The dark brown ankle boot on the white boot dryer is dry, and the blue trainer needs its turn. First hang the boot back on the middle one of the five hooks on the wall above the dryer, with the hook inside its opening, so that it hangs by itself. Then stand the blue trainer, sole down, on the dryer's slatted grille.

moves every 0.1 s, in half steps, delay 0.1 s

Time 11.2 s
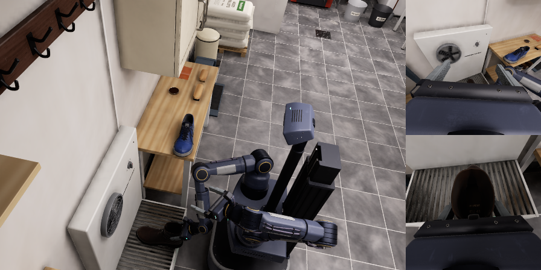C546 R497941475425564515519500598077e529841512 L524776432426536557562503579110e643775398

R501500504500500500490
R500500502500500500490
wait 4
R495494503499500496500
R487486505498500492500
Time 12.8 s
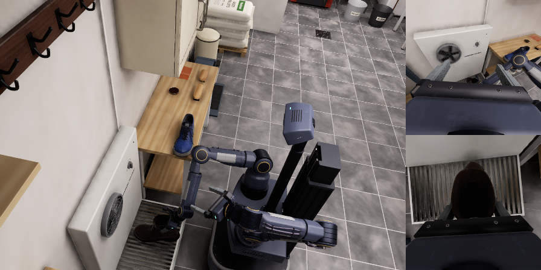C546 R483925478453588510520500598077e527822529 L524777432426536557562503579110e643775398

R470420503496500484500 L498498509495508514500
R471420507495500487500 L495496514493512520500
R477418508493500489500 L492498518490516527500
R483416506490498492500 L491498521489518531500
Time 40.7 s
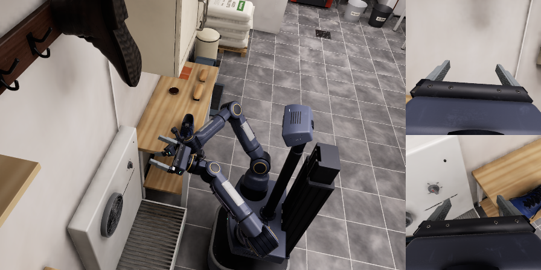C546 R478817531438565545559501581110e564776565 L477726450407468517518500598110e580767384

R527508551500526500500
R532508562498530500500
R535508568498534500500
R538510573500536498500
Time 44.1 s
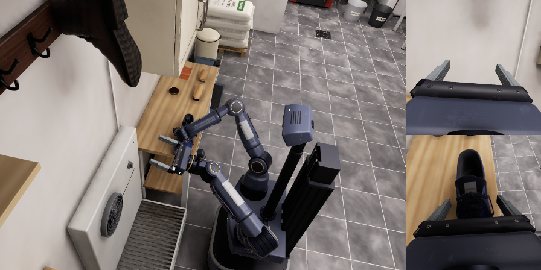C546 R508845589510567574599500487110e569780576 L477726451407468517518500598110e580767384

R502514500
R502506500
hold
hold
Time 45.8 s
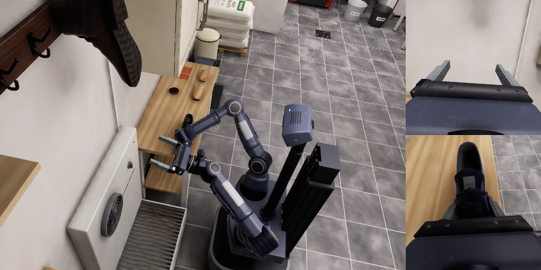C546 R508849589510567574599500486062e567781577 L477726451407468517518500598110e580767384

R502502500500500500490
R500502500500498500490
R502502500500498500490
R502502501500500500490
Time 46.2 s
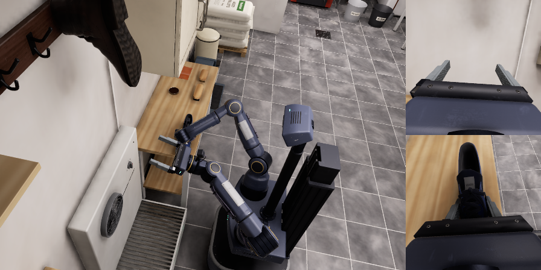C546 R508849589510567574599500486053e568781577 L477726451407468517518500598110e580767384

R502502501500500500490
R500502502500498502490
R500502500500498500490e499506506
R502504501500498500490
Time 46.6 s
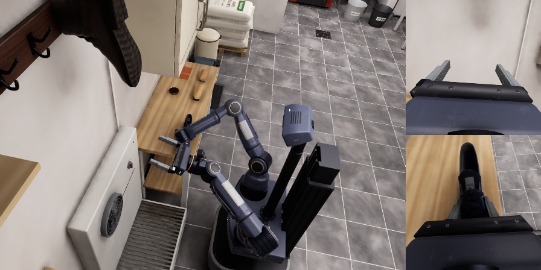C546 R508849589511567573599500486047e568781577 L477726450407468517518500598110e580767384

R502504501500498500490
R502502501500498500490
R502496501500498500490
R502488501
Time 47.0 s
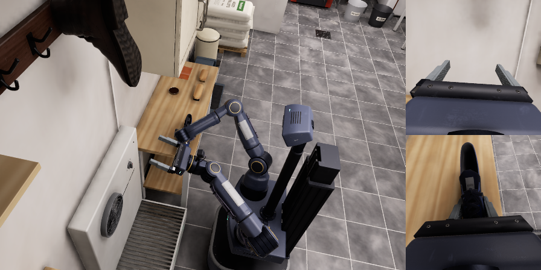C546 R508849589511567573599500486044e568781577 L477726450407468517518500598110e580767384

R502474500
R502460500
R501452498
R500450498
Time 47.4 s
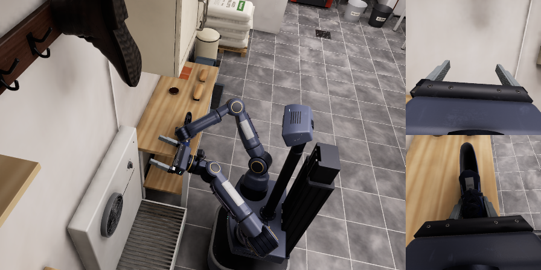C546 R508844589510567573599500487043e569779577 L477726451407468517518500598110e580768384

R500462500
R502478501
R502488500
hold
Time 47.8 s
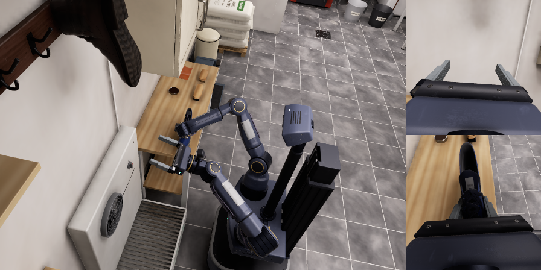C546 R508837589510567573599500487043e572777575 L477726451407468517518500598110e580768384

hold
hold
R499498488500498500500
R495498470500496500500
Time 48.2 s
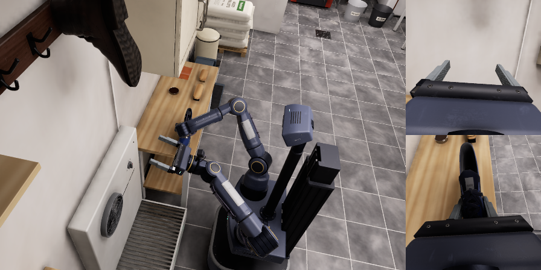C546 R508837589510567573599500487043e572777575 L477726451407468517518500598110e580768384

R486498444500492502500
R480498425500490502500e471498466
R476500409500488500500e464496455
R476500401500486500500e464494443
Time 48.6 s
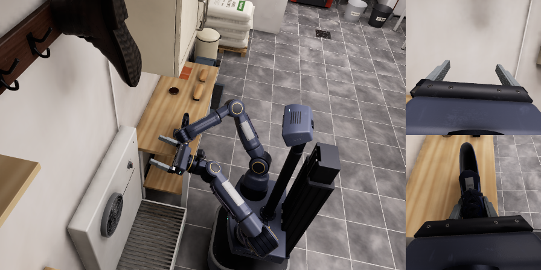C546 R505837578506567574600501492043e568777571 L477726451407468517518500598110e580768384

R474500395500484500500e463490433
R472500392500484500500e463494431
R471498390500484500500e464498427
R473500387500482500500e465504424
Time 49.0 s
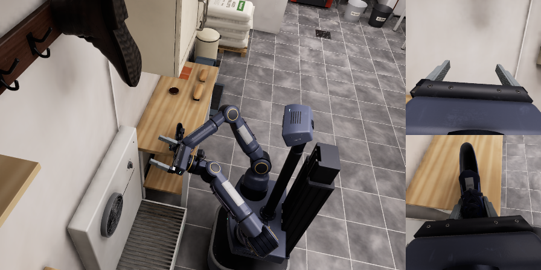C546 R498838553497567574600500504043e560775558 L477726451407468517518500598110e580767384

R471500390500482502500e467508426 L502498500
R470502386500484500500e469508417
R471500390500484500500e472512418
R473502389500482500500
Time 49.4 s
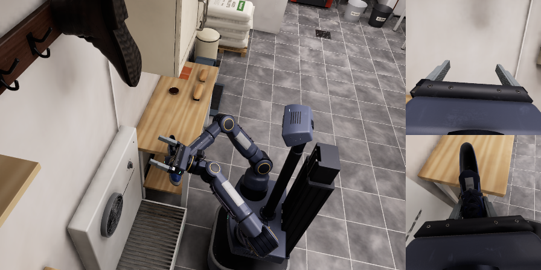C546 R493838533489567574599500515043e553776541 L477726450407468517518500598110e580767384

R476516411500484500500
R481532431499486502500
R484558452499486502500
R489580470500484500500
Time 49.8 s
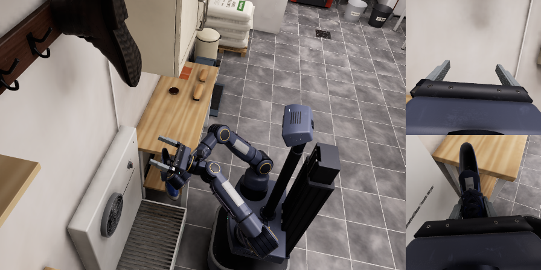C546 R487843511480566572596500527043e547781528 L477726450407468517518500598110e580767384

R490600486500484500500
R492604494498484500500
R493612496498484500500
R495610495500484500500
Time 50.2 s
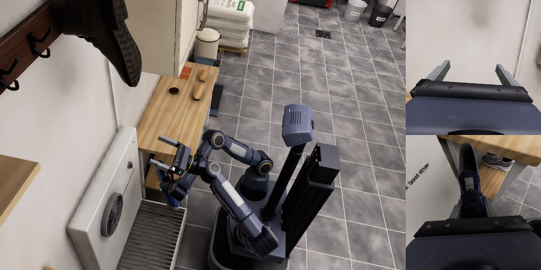C546 R484865508471567569592500538043e542789524 L477726450407468517518500598110e580767384

R495612495500484500500
R495610495500484500500
R493610498500486500500
R493608498498486500500
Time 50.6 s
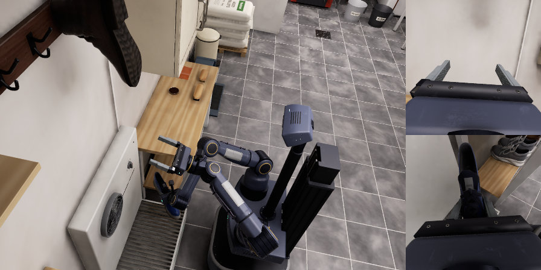C546 R482889507464566566587500549043e536800521 L477726450407468517518500598110e580767384

R490602500498486500500
R488602503500486498500e478574493
R485602508500488500500
R482604511498488500500
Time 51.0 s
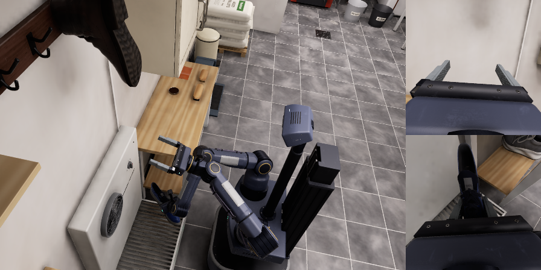C546 R480912507458566562582499557042e530814518 L477726450407468517518500598110e580768384

R481610513498488500500
R480608511500490500500
R481608513500490500500
R481606513500488500500
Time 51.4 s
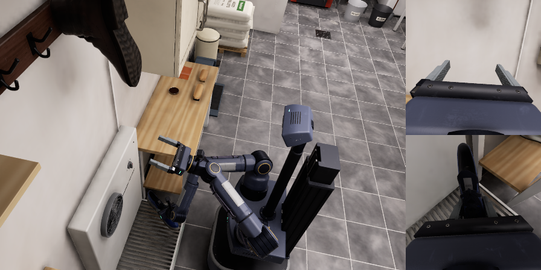C546 R476936509453567558578499563042e528832516 L477726450407468517518500598110e580768384

R482596511498490500500
R485582508499492502500
R489564507500494502500
R493546506500496500500
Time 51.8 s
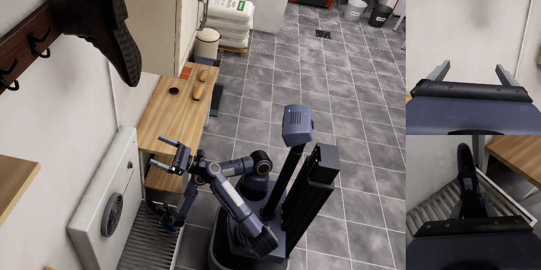C546 R472955511450567555574500568042e529851515 L477726450407468517518500598110e580768384

R495530503
R498522500
R498514499
R500508500
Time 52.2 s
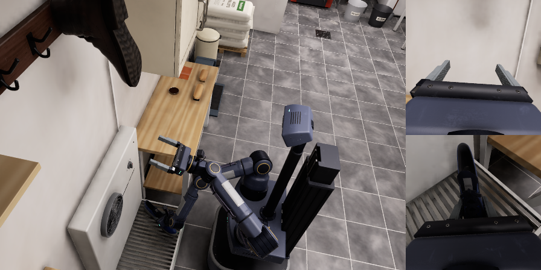C546 R471963512449567554572500569042e532860514 L477726450407468517518500598110e580768384

hold
hold
R500498500500500500500
hold
hold
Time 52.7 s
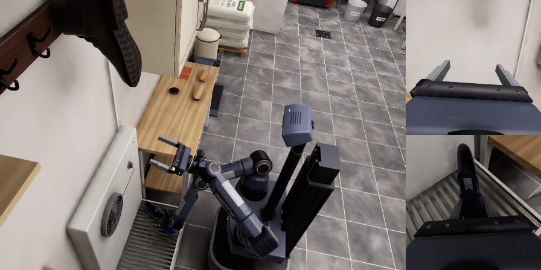C546 R471964512450567554572498569042e532861514 L477726450407468517518500598110e580768384

hold
hold
R500496500500500500500
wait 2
R500498500500500500540
R500498500500500500540
R502498500500500500540
R502498500500500500540
R500498502500500500540
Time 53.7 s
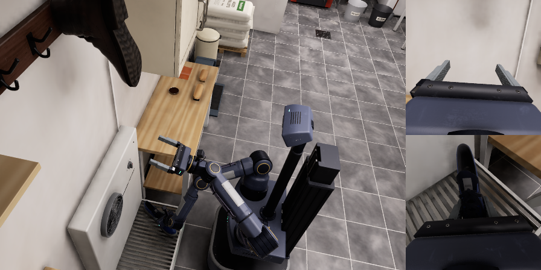C546 R471964512450567555572498569052e532861513 L477726450407468517518500598110e580768384

R500498502500500500540
R500498500500500500530
hold
hold
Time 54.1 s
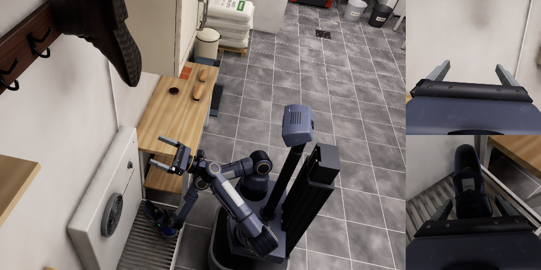C546 R471963512450567555572497569109e532861514 L477726450407468517518500598110e580768384

hold
R502498501499500502500
R502494500
R504486499499502502500
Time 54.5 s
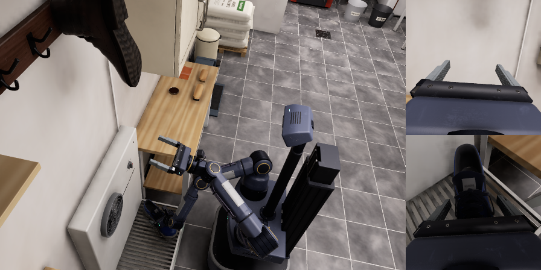C546 R471963512449567554572498569110e532860514 L477726450407468517518500598110e580768384

R507466494499502502500
R508446492
R510426489
R514420488
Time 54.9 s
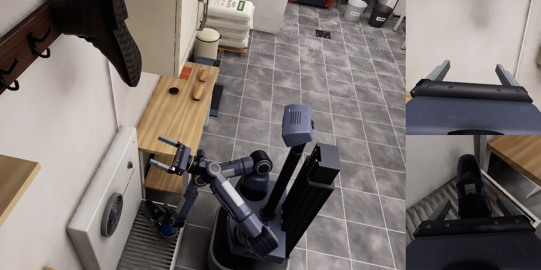C546 R472955511449567554573500569110e530854514 L477726450407468517518500598110e580768384

R517412486
R519412483500500500500
R517414484
R516424488
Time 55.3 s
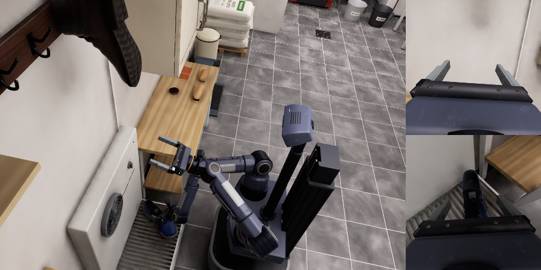C546 R476937507448567554572500569110e528837516 L477726450407468517518500598110e580768384

R512448491
R507468494
hold
hold
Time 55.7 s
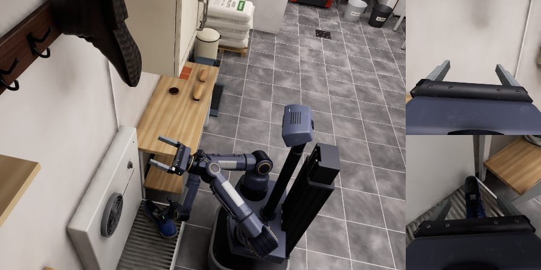C546 R478927505449567554572500569110e528826517 L477726450407468517518500598110e580768384

R500498502
hold
hold
hold
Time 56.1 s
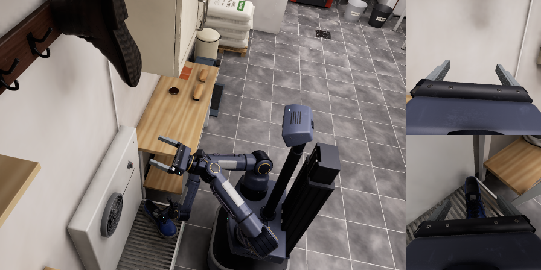C546 R478927505449567554572500569110e528826517 L477726450407468517518500598110e580768384

hold
hold
hold
hold
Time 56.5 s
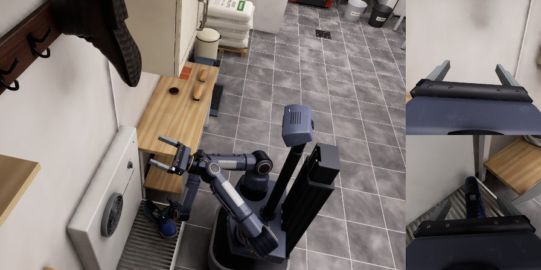C546 R478927505449567554572500569110e528826517 L477726450407468517518500598110e580768384

done
